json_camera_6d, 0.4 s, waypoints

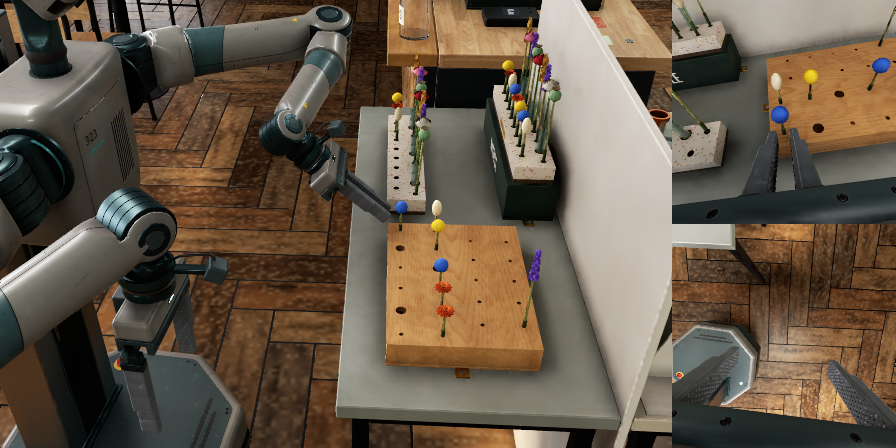R -222 211 978, 1 81 58, -17 58 -80, 128. L 94 -26 1461, 75 56 34, -7 59 -81, 17. Base. Camera 926, -1 -81 -58
{"right": {"position": [-0.222, 0.211, 0.978], "rotation": [0.986, 0.088, -0.141, -0.165, 0.578, -0.799], "gripper": 0.128}, "left": {"position": [0.094, -0.026, 1.461], "rotation": [0.656, -0.582, -0.481, -0.070, 0.587, -0.806], "gripper": 0.017}, "base": [0.000, 0.000, 0.000]}

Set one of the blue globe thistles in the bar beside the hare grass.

{"right": {"position": [-0.222, 0.211, 0.978], "rotation": [0.986, 0.087, -0.141, -0.166, 0.577, -0.800], "gripper": 0.128}, "left": {"position": [0.125, -0.002, 1.478], "rotation": [0.656, -0.582, -0.481, -0.071, 0.587, -0.806], "gripper": 0.017}, "base": [0.000, 0.000, 0.000]}
